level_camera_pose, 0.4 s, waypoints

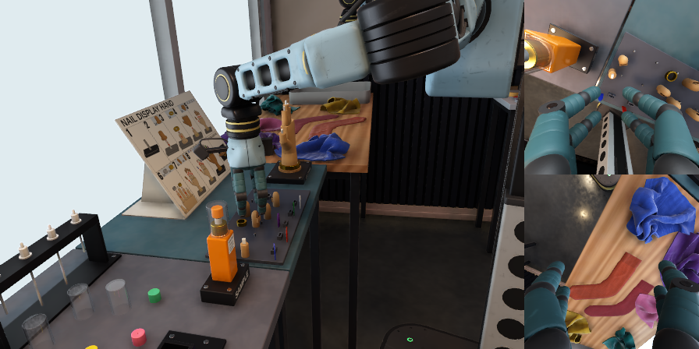R 296 157 1431, 0 100 0, -96 0 -28, 112, tips 19 -66 131, 19 66 131, -19 66 131, -19 -66 131. L -44 313 665, 0 100 -1, -16 1 99, 26, tips 18 21 131, 19 -21 131, -19 -21 131, -19 21 131. Base. Camera 1275, -3 36 93, 100 7 0
R574539608500600500404500472112t500500500i500500500m500500500r500500500 L489578416500600499484501599026t500500500i500500500m500500500r500500500 B500500500

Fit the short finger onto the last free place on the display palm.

L489600416500600500484500599025
